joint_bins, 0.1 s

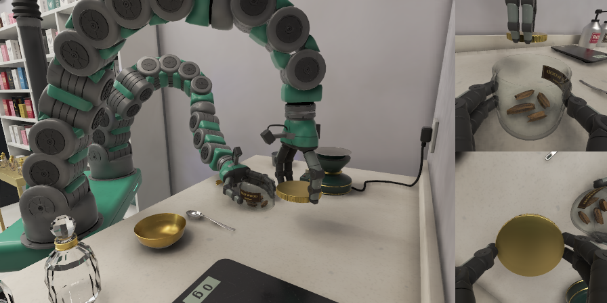R joints 0 9 12 18 -22 26 -111, 615 -366 94, 1 -1 -100, -23 97 -1, 84, tips 0 -53 145, 12 48 146, -12 48 146. L joints -28 12 24 33 116 14 -107, 549 -240 25, 36 -90 -25, -93 -37 0, 85, tips 0 50 145, 12 -52 146, -12 -51 147. Camera 411 -890 317, 10 96 -25, 99 -11 -3

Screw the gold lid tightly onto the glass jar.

124 125 127 131 128 127 123 140 128 128 128 128 128 128 128 128 128 128 128 128 128 128 128 128 141 128 128 128 128 128 128 128 128 128
